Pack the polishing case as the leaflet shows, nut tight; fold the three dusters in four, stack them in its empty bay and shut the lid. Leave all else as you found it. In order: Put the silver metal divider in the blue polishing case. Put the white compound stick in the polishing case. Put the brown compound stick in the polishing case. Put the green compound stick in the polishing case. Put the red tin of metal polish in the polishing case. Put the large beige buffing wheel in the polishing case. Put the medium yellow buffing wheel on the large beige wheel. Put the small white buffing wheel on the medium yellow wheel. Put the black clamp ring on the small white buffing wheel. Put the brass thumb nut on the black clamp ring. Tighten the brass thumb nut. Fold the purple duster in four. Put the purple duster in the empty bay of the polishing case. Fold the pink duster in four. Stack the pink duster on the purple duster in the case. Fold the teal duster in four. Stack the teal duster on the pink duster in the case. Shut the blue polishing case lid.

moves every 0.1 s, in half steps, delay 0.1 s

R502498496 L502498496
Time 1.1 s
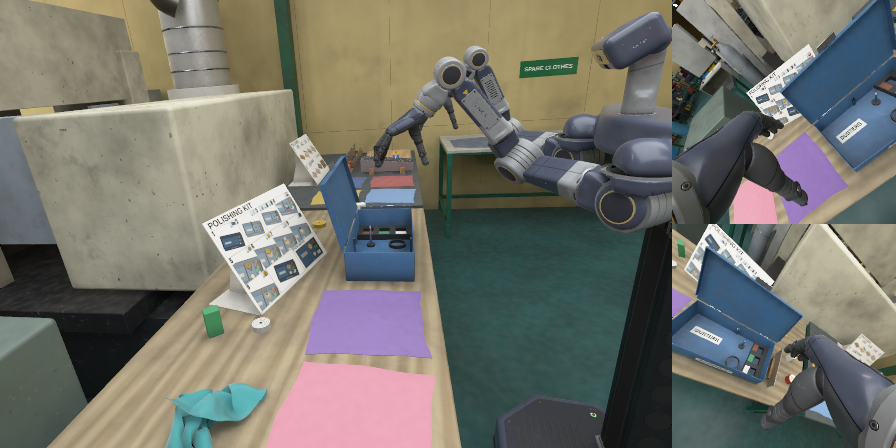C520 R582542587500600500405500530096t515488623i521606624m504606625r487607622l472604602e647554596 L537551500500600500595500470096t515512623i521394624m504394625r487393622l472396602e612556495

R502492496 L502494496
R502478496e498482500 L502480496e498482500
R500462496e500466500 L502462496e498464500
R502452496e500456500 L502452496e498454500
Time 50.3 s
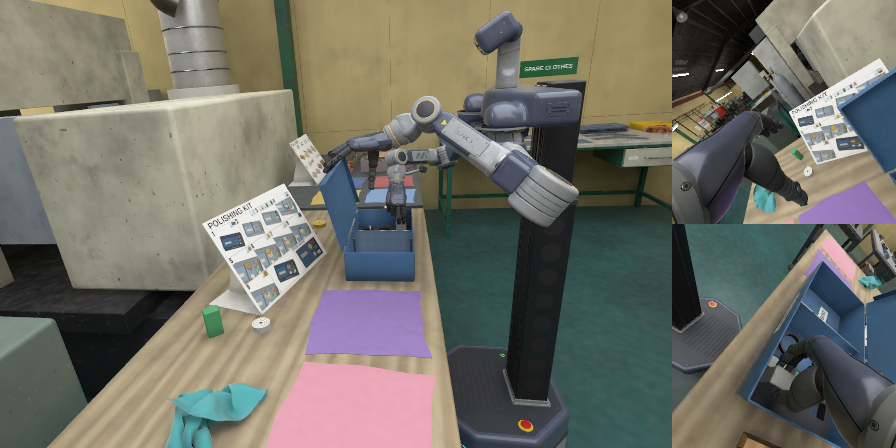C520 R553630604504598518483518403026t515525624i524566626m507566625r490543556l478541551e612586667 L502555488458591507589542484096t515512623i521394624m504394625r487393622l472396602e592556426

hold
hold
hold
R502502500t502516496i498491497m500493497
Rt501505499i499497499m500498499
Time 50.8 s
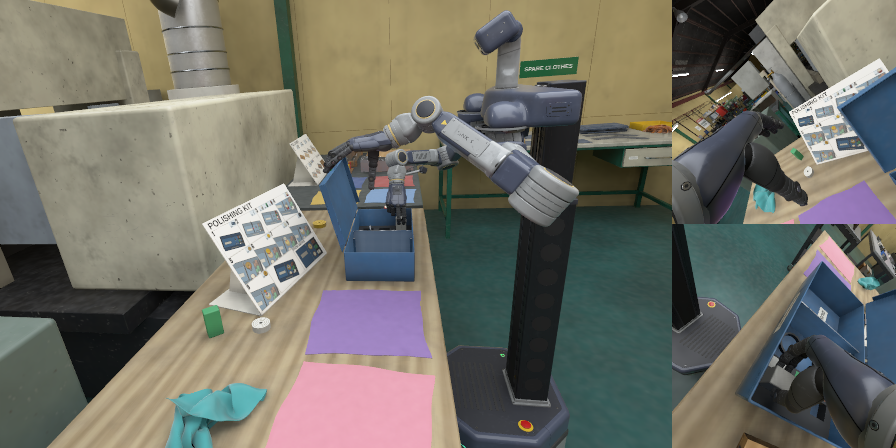C520 R553630604503599517483517403026t515525624i524565626m507566625r490543556l478541551e613586667 L502555488458591507589542484096t515512623i521394624m504394625r487393622l472396602e592556426

Rt500499500i500501500m500501500
Rt500498500i501503500m500502500
Rt500497500i500504500m500504500
R502500500t500497500i500504500m500504500
Rt500497500i500503500
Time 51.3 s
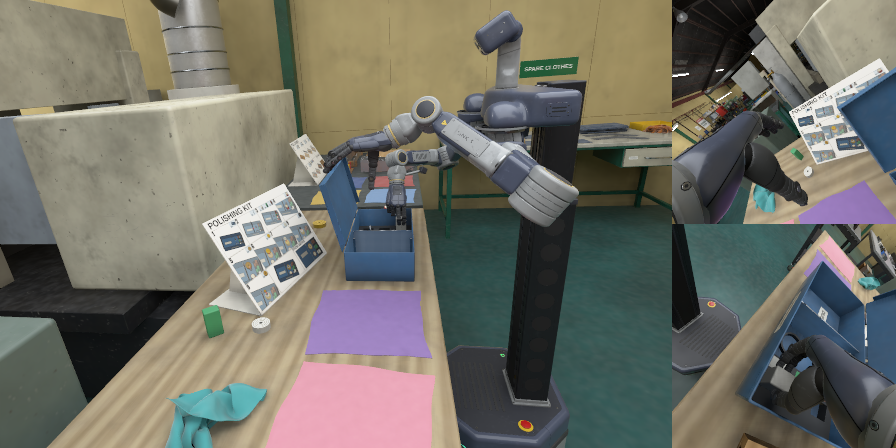C520 R553631604503599517483517403031t515522624i524568626m507568625r490543556l478541551e613587667 L502555488458591507589542484096t515512623i521394624m504394625r487393622l472396602e592556426

Rt500499500i500504500m500503500r500499502l500499502
Rt500501500r500498506l500499503
Ri500501500r500499504l501497504
Rr500498506l501499505
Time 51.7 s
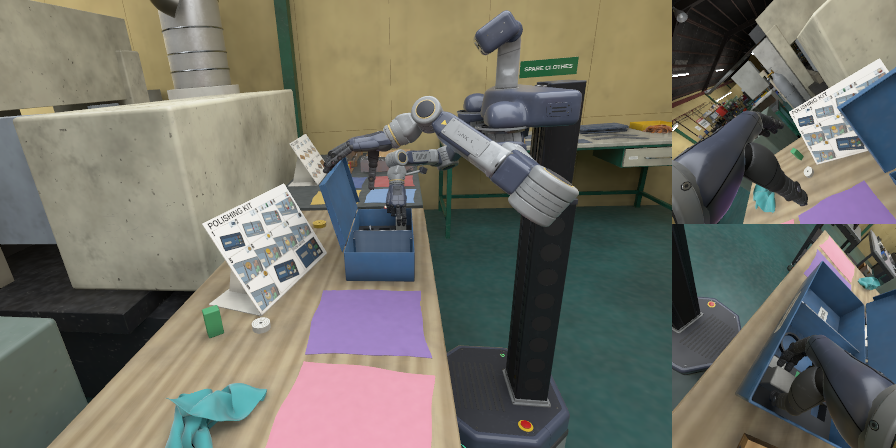C520 R553631604503599517483517403037t515520624i524572626m507572625r490542558l478541553e613587667 L502555488458591507589542484096t515512623i521394624m504394625r487393622l472396602e592556426

Rr500499505l500500503
Rl500500503
R502498500
R502488500r500500501l500500502
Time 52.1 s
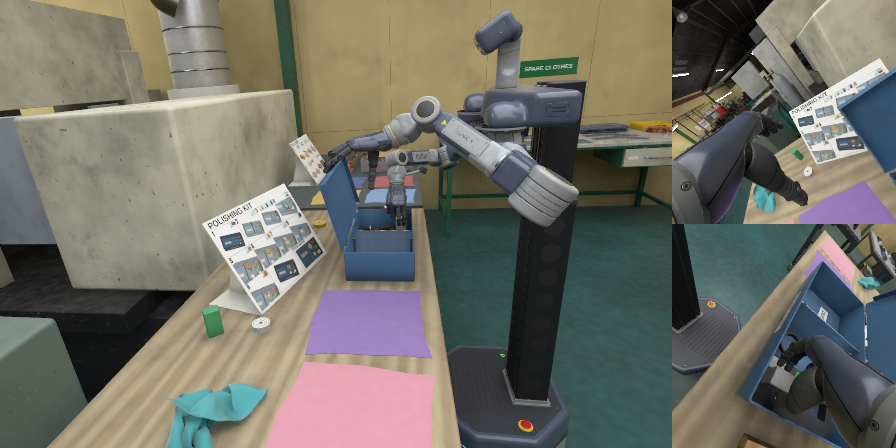C520 R553631604503599517483517403036t515521624i524572626m507572625r490540565l478540557e613587667 L502555488458591507589542484096t515512623i521394624m504394625r487393622l472396602e592556426

R502476500r500500501e488484505
R502464500
R502456500l501500501
R502446498
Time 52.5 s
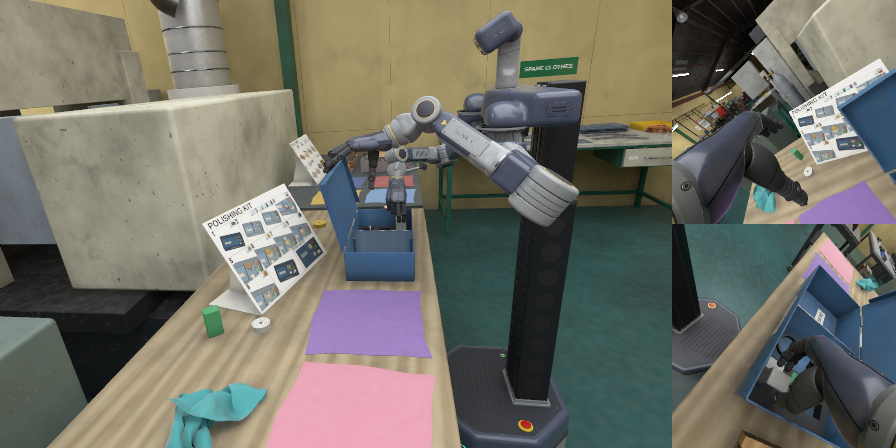C520 R553626604503599517483517403036t515521624i524572626m507572625r490540566l478539559e611584668 L502555488458591507589542484096t515512623i521394624m504394625r487393622l472396602e592556426

R500440500
R497442512
R494450524502498500500
R487464543502496502500e501472512
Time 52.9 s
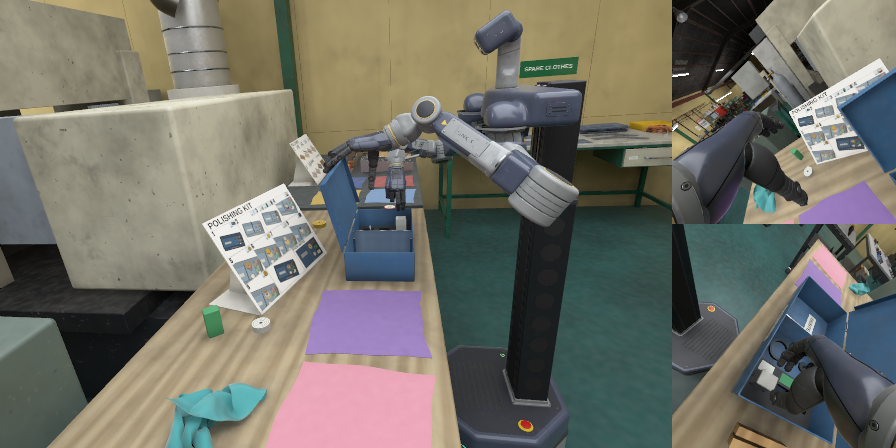C520 R552614605503599517483517403036t515521624i524572626m507572625r490540566l479539560e608579670 L502555488458591507589542484096t515512623i521394624m504394625r487393622l472396602e592556426

R482480559502496504500e513478511
R482490569502496504500e521486509
R479492571504496504500
R477494573504496504500
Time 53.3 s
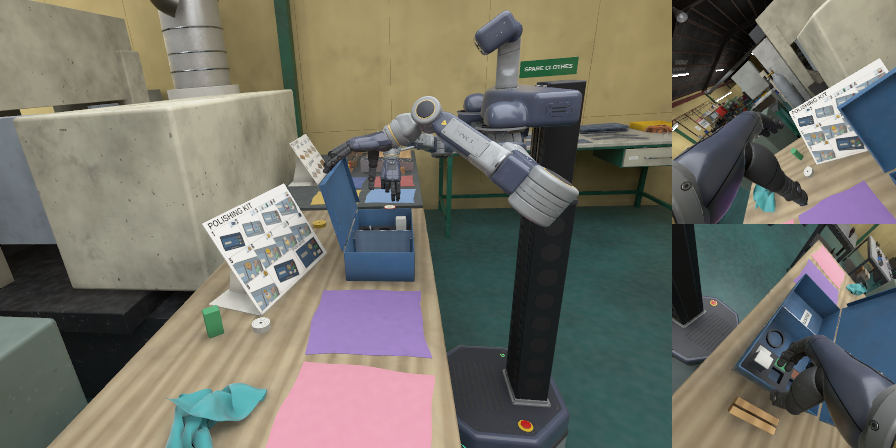C520 R548608617500598518486518403036t515521624i524572626m507572625r490540566l479539560e610575673 L502555488458591507589542484096t515512623i521394624m504394625r487393622l472396602e592557426

R479494573504496504500
R479494571504496504500
R477494571504496504500e502482506
R472496568502496504500
